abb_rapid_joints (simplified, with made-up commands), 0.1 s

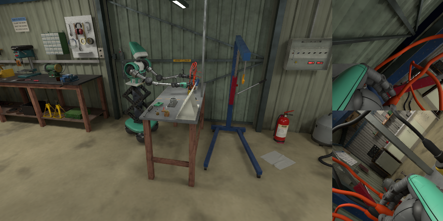R joints 65 5 -47 37 47 6 83, 805 -15 960, 53 85 -2, 85 -53 0, 10, tips 14 31 124, 24 56 126, 5 56 125, -10 43 56, -22 42 51. L joints 47 5 11 62 -6 -19 87, 795 338 961, 90 -40 -17, -40 -91 0, 9, tips 12 -30 124, 23 -54 125, 5 -53 126, -10 -43 55, -22 -42 51. Torso joints 233. Base. Camera 1364 -2312 1574, -34 85 -39, 93 35 -4
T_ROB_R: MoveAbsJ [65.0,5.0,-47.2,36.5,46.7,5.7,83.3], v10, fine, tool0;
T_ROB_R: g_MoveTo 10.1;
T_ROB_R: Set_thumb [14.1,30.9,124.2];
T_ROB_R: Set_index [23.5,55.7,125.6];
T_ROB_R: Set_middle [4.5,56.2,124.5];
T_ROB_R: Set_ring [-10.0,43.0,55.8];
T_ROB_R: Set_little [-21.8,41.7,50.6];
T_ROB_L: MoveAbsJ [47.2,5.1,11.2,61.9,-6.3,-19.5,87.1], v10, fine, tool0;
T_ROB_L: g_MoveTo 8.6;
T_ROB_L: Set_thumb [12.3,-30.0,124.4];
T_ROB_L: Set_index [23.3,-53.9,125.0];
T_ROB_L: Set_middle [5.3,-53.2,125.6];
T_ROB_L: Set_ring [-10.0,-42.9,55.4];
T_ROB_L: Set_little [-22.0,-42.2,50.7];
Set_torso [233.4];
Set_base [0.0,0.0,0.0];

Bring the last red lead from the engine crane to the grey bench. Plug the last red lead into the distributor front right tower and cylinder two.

T_ROB_R: MoveAbsJ [65.4,4.8,-48.0,35.8,46.8,6.2,83.9], v40, fine, tool0;
T_ROB_R: g_MoveTo 0.0;
T_ROB_R: Set_thumb [15.3,56.9,114.3];
T_ROB_R: Set_index [20.9,42.9,120.3];
T_ROB_R: Set_middle [4.8,44.7,118.9];
T_ROB_R: Set_ring [-10.1,43.3,55.6];
T_ROB_R: Set_little [-21.4,41.7,50.6];
T_ROB_L: MoveAbsJ [47.4,5.1,11.1,61.6,-6.6,-19.9,86.9], v30, fine, tool0;
T_ROB_L: g_MoveTo 0.0;
T_ROB_L: Set_thumb [12.1,-57.1,114.3];
T_ROB_L: Set_index [20.6,-42.0,120.1];
T_ROB_L: Set_middle [4.7,-38.3,117.2];
T_ROB_L: Set_ring [-10.1,-43.1,55.1];
T_ROB_L: Set_little [-21.3,-41.4,51.5];
Set_base [0.0,0.1,0.0];
